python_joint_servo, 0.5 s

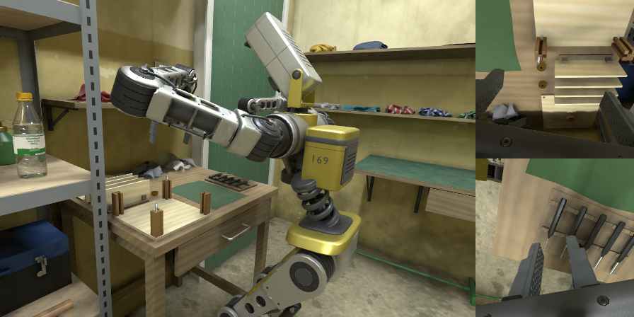R joints 112 43 -98 126 -73 86 -39, 328 -130 947, 0 0 -100, 86 51 0, 27. L joints 123 56 -96 121 -78 94 -129, 392 214 1036, 26 2 -96, 21 97 8, 110. Torso joints 332. Base. Camera -298 791 1182, 57 -79 -22, -80 -59 6
right.servo_j([1.951, 0.754, -1.719, 2.199, -1.277, 1.505, -0.687])
right.gripper.move(0.027)
left.servo_j([2.147, 0.983, -1.677, 2.107, -1.357, 1.636, -2.249])
left.gripper.move(0.110)
torso.move(0.332)
base.move(0.000, 0.000, 0.000)

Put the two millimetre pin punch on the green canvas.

right.servo_j([1.939, 0.758, -1.798, 2.210, -1.335, 1.439, -0.385])
left.servo_j([2.144, 1.053, -1.675, 2.151, -1.437, 1.606, -2.338])
